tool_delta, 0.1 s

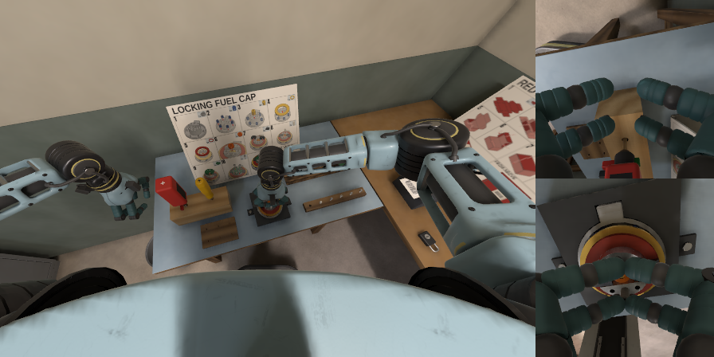R 11 591 246, 0 100 -4, 100 0 10, 0, tips 19 -7 108, 19 7 108, -19 7 109, -19 -8 109. L -380 520 212, 0 100 0, -9 0 100, 16, tips 19 16 109, 19 -16 109, -19 -16 109, -19 16 109. Base. Head 0 60. Camera 635, 0 87 50, 100 0 0

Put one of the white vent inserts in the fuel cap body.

R501500502500499500500t500501499i500499499m500499499r500501499 L500500500500500500499t500500500i500500500m500500500r500500500 B500500500
